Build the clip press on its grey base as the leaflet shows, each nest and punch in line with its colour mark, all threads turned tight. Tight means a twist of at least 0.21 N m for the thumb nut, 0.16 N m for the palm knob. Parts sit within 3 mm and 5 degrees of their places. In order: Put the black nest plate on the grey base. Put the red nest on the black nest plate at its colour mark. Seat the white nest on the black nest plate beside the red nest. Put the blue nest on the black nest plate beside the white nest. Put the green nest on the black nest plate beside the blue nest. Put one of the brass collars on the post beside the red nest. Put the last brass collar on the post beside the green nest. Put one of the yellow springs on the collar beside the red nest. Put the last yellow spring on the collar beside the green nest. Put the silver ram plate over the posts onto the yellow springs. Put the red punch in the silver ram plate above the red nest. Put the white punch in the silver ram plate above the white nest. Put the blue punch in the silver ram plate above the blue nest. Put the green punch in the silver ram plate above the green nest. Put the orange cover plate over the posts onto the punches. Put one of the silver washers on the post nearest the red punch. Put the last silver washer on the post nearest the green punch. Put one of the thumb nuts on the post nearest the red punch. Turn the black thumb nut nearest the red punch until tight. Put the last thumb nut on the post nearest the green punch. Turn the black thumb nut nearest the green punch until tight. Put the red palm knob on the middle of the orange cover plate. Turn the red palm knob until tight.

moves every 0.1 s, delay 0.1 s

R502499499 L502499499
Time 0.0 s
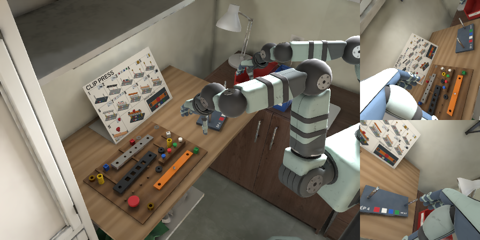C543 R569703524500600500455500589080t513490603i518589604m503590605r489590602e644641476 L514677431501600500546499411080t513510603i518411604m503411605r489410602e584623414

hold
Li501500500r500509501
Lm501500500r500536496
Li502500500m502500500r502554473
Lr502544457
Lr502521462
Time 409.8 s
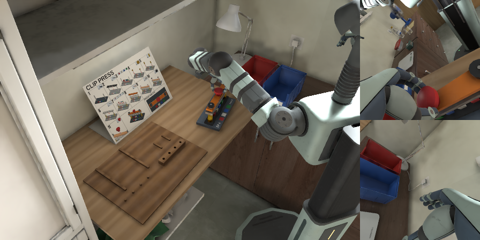C543 R692698571500600500471500596080t513490603i518589604m503590605r489590602e745661504 L547740552501600501403501525037t514487605i520437605m506437605r491464547e538669498

L502499499500538501500
L503499499500539501500t499469490i499516496m499515495r500499500
L502500499500537501500
L502499499499523500500e513507510
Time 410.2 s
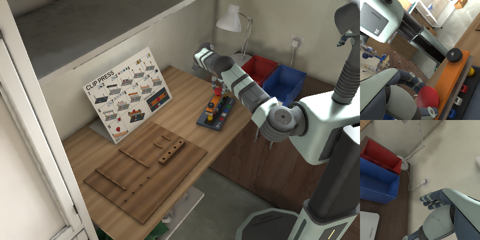C543 R692698571500600500471500596080t513490603i518589604m503590605r489590602e745661504 L547740552501600501436500577036t514486605i520437605m505437605r491464547e545678506

L503499499499509500500
hold
hold
L501499498500500500500
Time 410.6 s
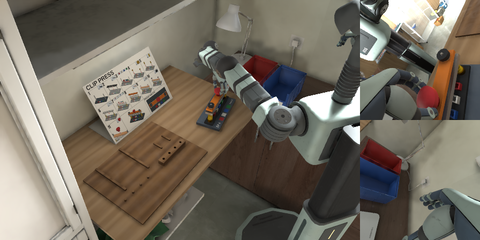C543 R692698571500600500471500596080t513490603i518589604m503590605r489590602e745661504 L547740552502600500447501585036t513486604i521437605m505437605r491463547e547678507

hold
hold
L501499499
L500499498500500500500
hold
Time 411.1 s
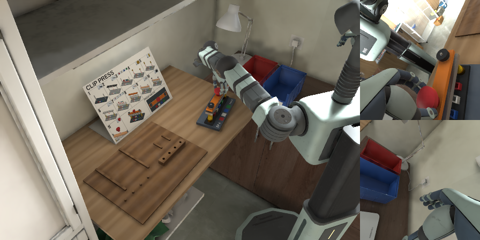C543 R692698571500600500471500596080t513490603i518589604m503590605r489590602e745661504 L546740552502600501447500585036t512486604i521437605m505437605r491463547e546678507

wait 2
Lt502471492i498515497
Lt501485498i499507499m500507499
Lt500500499i500499500m500500501
Lt500501500m500499500
Li500499500
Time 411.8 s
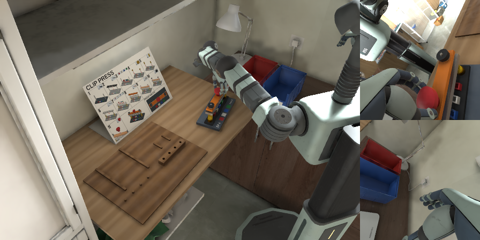C543 R692698571500600500471500596080t513490603i518589604m503590605r489590602e745661504 L546740552502600501447501585038t512487604i521437605m505436606r491463547e546678507

Lm500499499
Lt500501500i500499500m500499500
Lt500505500i500495500m500495500r500500501
Lt500506500i499492500m500493500r500501504
Lt501503500i499495500m500495500r500503505
Lt501500500m500499500r500502506
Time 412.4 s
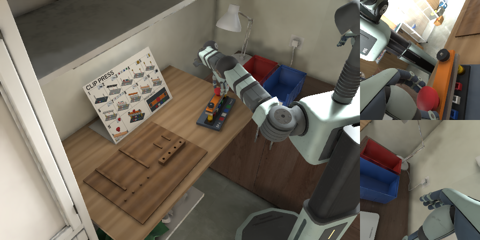C543 R692698571500600500471500596080t513490603i518589604m503590605r489590602e745661504 L546740552502600501447501585049t512493604i521431605m505431605r491464548e546678507

L501500498
L502500499500500501500r500500503
L502499499499488501500t500499500r500500502e498493497
L501499499499469501500
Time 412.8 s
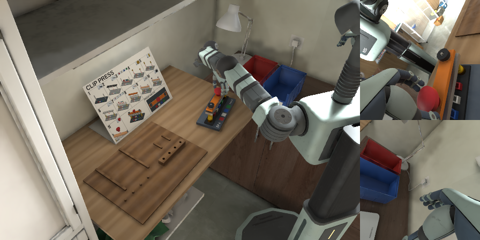C543 R692698571500600500471500596080t513490603i518589604m503590605r489590602e745661504 L547740552502600501447500585051t513493604i520429605m505430605r492466554e547678507

L499499498500456500500
L499499498500452500500
L499499498500452499500
L500499499500453499500
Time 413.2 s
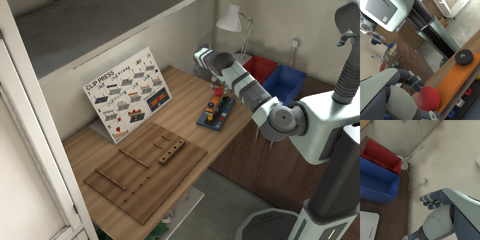C543 R692698571500600500471500596080t513490603i518589604m503590605r489590602e745661504 L547740552500600500410500544050t513492604i520429605m505430605r491466555e541670500

L500499499500453500500
L500499500500452500500
L499499500500453500500
L499499499500452500500e494478472
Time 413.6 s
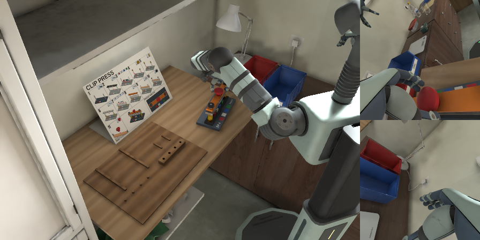C543 R692698571500600500471500596080t513490603i518589604m503590605r489590602e745661504 L547740552501600500403501477050t513492604i520429605m505430605r491466555e536658490

L499499499500452500500
L499499499501453500500
L498499499501464500500
L499499499501483500500
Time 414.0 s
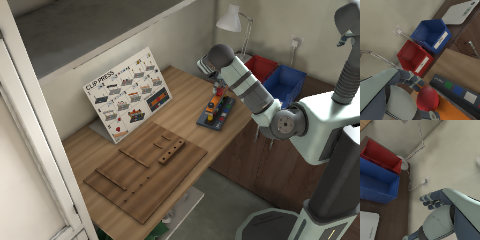C543 R692698571500600500471500596080t513490603i518589604m503590605r489590602e745661504 L547740552501600500440501420050t513492604i520429605m505430605r491466555e535649479

L500499500
hold
hold
L500499499500500500500
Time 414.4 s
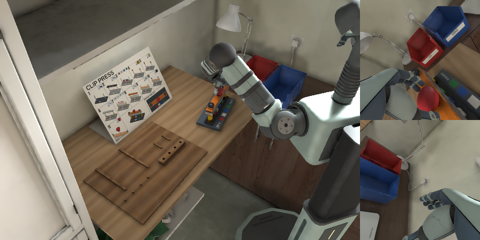C543 R692698571500600500471500596080t513490603i518589604m503590605r489590602e745661504 L547740553501600500453501412050t513492604i520429605m505430605r491466555e536647477

hold
hold
L500500499t500498500i500502500m501502500
Lt500495500i500505500m501505500
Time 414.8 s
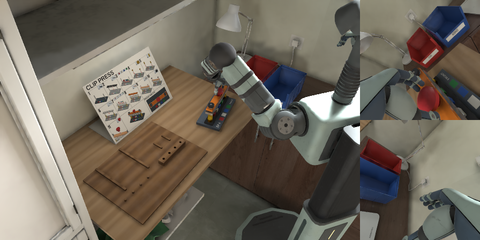C543 R692698571500600500471500596080t513490603i518589604m503590605r489590602e745661504 L547740553501600500453501412050t513492604i520429605m505430605r491466555e536647477

Lt500495500i500505500m500505500
Lt500495500i500505500m500505500
Lt500501500i500505500m500505500
Lt500501500i500505500m500505500
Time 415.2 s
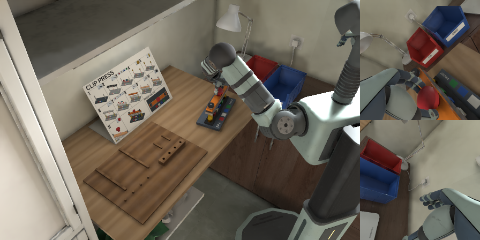C543 R692698571500600500471500596080t513490603i518589604m503590605r489590602e745661504 L547740553501600500453501412041t513489605i520435605m505435605r491466555e536647477

Lt500494499i499503499m500503499
Lt501480497i499507499m500507498r500500498
Lt503469492i499512497m499512495
Lt503468491i499514497m499514495r500500498
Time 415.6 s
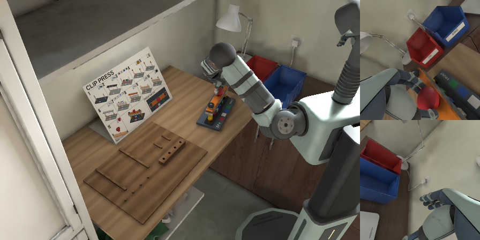C543 R692698571500600500471500596080t513490603i518589604m503590605r489590602e745661504 L547740553501600500453501412037t512487604i520437605m505437605r491466554e536647477

L500499499500503500500t503468490i498516496m499516494r500500498
L501499499500516500500r500500498
L501499499500529500500i498517496r500500498
L501499499501535500500r500500498
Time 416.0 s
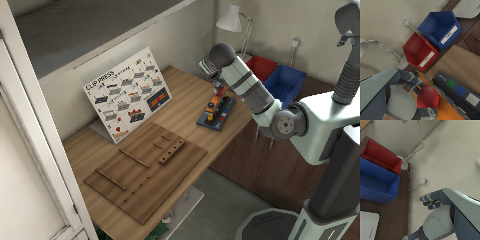C543 R692698571500600500471500596080t513490603i518589604m503590605r489590602e745661504 L547740553501600500440501420036t513486604i520437605m504437605r492466552e535648478

L501500499501536500500
L501499499501536500500m501516495r500500498
L501499498500536500500
L501500498500536500500r500499498
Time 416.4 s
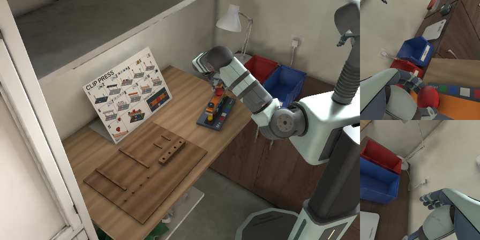C543 R692698571500600500471500596080t513490603i518589604m503590605r489590602e745661504 L547740553501600500408501460036t513486604i520437605m505437605r492466550e535654485

L502500498500536500500
L502500498500536500500
L501500497500536500500
L501500497500536500500t498468490m500514495r500499499
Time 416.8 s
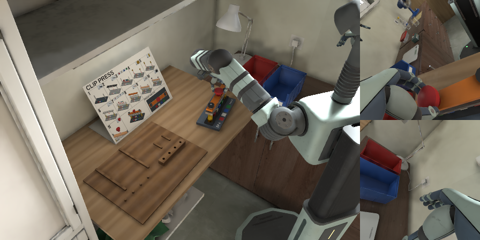C543 R692698571500600500471500596080t513490603i518589604m503590605r489590602e745661504 L547740553501600500401501511036t517486605i520437605m505438605r492465548e537663494

L501500496500534500500
L500500496500526500500t494468490
L500499498500489500500
Lt489468490
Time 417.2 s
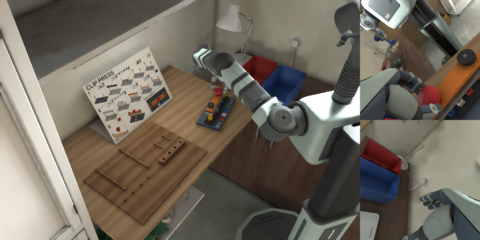C543 R692698571500600500471500596080t513490603i518589604m503590605r489590602e745661504 L547740553501600500408501540035t520486604i519437605m505439605r491464547e540670500

hold
hold
hold
Lt496482496i500509499m500508498
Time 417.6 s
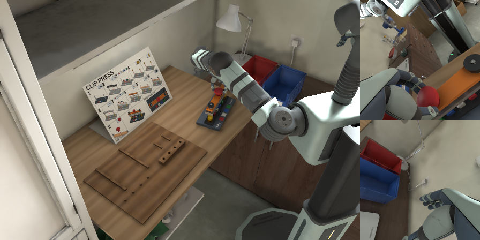C543 R692698571500600500471500596080t513490603i518589604m503590605r489590602e745661504 L547740552501600500405501531036t515486605i520437605m505438605r491464547e539668498

Lt499498500i500501500m500501500
Lt500501500i500499500m500499500
hold
Lt499500500i500499500m500499500
Lt499500500m500499500
Lt499503500i499495500m500495500
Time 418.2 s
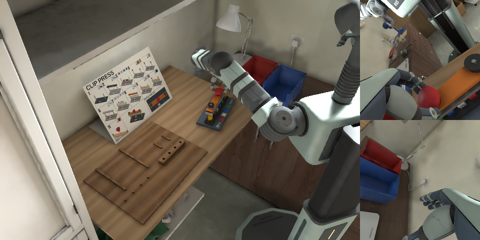C543 R692698571500600500471500596080t513490603i518589604m503590605r489590602e745661504 L547740553501600500405501532041t516489605i520435605m505436605r491464547e539668498

Lt498507499i500492500m500492500r500501504
Lt497506499m501494500r500502505
Lt498502500i500497500r500502506
Lt499499500i500501500r500501504
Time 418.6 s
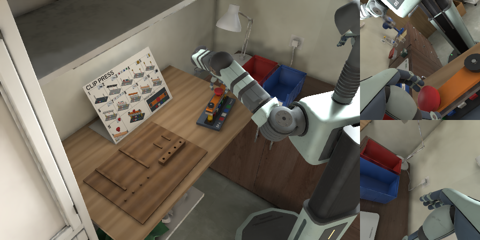C543 R692698571500600500471500596080t513490603i518589604m503590605r489590602e745661504 L547740553501600500405501532053t514495604i520428605m505429605r492466551e539668499

Lt499498500r500500503
Li500501500r500500502
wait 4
L501499498
hold
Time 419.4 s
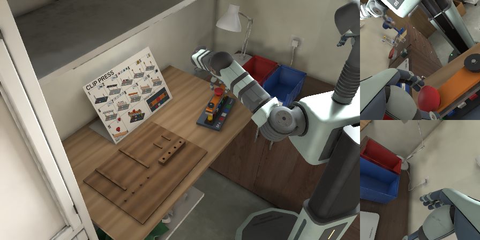C543 R692698571500600500471500596080t513490603i518589604m503590605r489590602e745661504 L547740553501600500405501532051t513493604i520429605m506429605r492466555e539668498

hold
hold
L500494498
L501487496
L503479488
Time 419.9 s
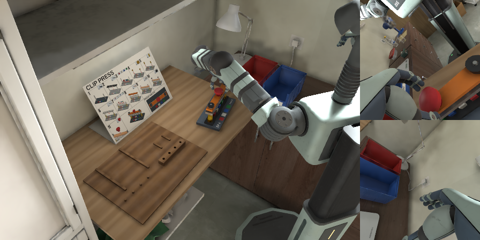C543 R692698571500600500471500596080t513490603i518589604m503590605r489590602e745661504 L548738552501600500405501532051t513493604i520429605m506429605r492466555e539667498

L504473480
L507471471
L509472464499500500500
L509474462
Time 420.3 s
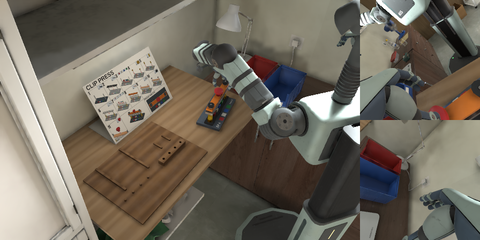C543 R692698571500600500471500596080t513490603i518589604m503590605r489590602e745661504 L550727541501600500405501532051t513493604i520429605m506429605r492466555e541652489

L508478466
L506483474
L504489484
L502495492
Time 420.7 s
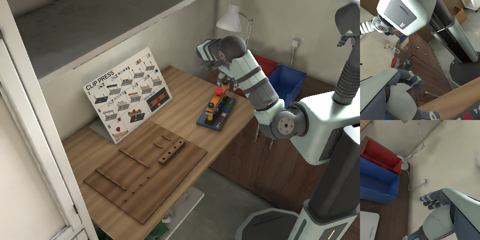C543 R692698571500600500471500596080t513490603i518589604m503590605r489590602e745661504 L553719531501600500405501532051t513493604i520429605m506429605r492466555e544642481

hold
hold
hold
hold
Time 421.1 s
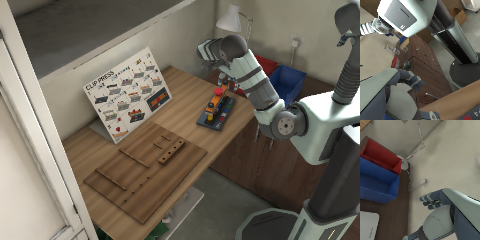C543 R692698571500600500471500596080t513490603i518589604m503590605r489590602e745661504 L553719530501600500405501532051t513493604i520429605m506429605r492466555e544641480

hold
hold
hold
hold
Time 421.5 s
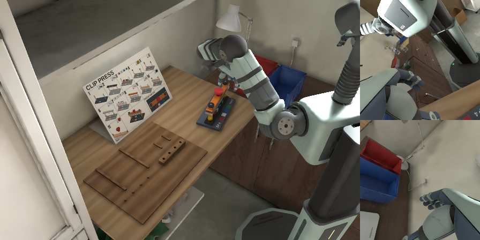C543 R692698571500600500471500596080t513490603i518589604m503590605r489590602e745661504 L553719530501600500405501532051t513493604i520429605m506429605r492466555e544641480

hold
hold
hold
hold
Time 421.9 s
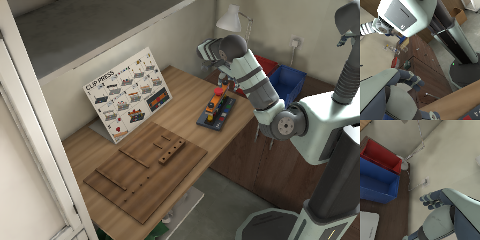C543 R692698571500600500471500596080t513490603i518589604m503590605r489590602e745661504 L553719530501600500405501532051t513493604i520429605m506429605r492466555e544641480

done
